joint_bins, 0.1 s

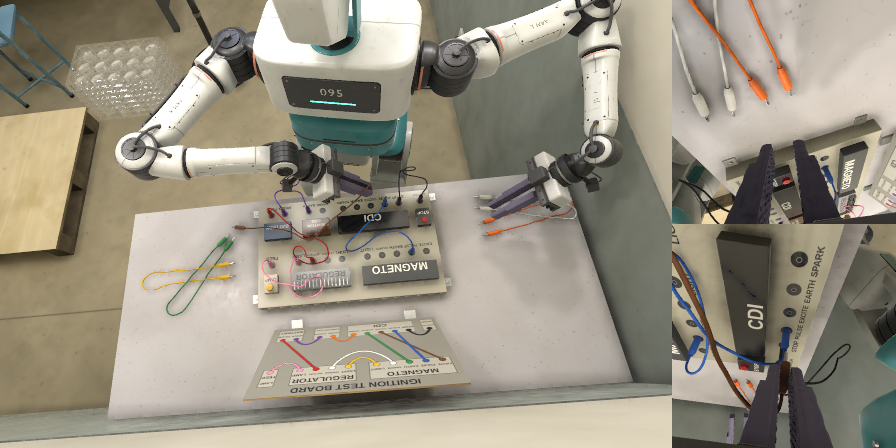R joints 87 31 -100 134 -100 41 1, 233 82 137, -16 66 -73, -97 -23 1, 10. L joints 78 124 -99 117 -52 65 73, 234 418 104, 24 -57 -79, 97 18 17, 21. Torso joints 338. Base. Camera 666 150 1017, -34 -14 -93, -16 98 -9

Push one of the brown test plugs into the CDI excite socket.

125 127 125 126 122 126 129 0 124 128 124 126 130 121 137 42 126 128 128 128
